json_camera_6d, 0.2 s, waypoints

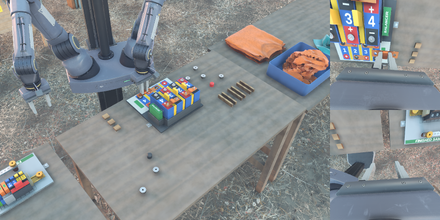R -534 -14 1395, 1 70 72, -76 47 -45, 57. L -102 -96 1561, 0 69 72, -76 46 -45, 15. Base. Camera 1213, 0 -69 -72
{"right": {"position": [-0.534, -0.014, 1.395], "rotation": [0.646, 0.546, -0.534, -0.764, 0.466, -0.447], "gripper": 0.057}, "left": {"position": [-0.102, -0.096, 1.561], "rotation": [0.649, 0.549, -0.527, -0.761, 0.465, -0.453], "gripper": 0.015}, "base": [0.000, 0.000, 0.000]}

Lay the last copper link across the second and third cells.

{"right": {"position": [-0.534, -0.014, 1.395], "rotation": [0.646, 0.545, -0.535, -0.764, 0.466, -0.447], "gripper": 0.057}, "left": {"position": [-0.056, -0.125, 1.561], "rotation": [0.649, 0.549, -0.526, -0.761, 0.469, -0.449], "gripper": 0.000}, "base": [0.000, 0.000, -0.001]}
